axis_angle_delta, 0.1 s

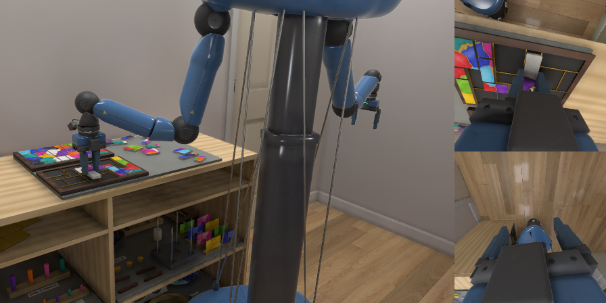R 403 -624 132, 0 0 -100, -78 -62 0, 94. L 104 600 55, 0 0 -100, -48 88 0, 28. Base. Camera -1180 497 532, 92 -26 -30, -25 -97 6

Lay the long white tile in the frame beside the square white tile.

right position: 0.0 0.0 0.0
left position: 0.0 0.0 -0.3; rotation: 0.05 -0.01 1.00 0.3; gripper: 2.2
base: 0.0 0.0 0.0
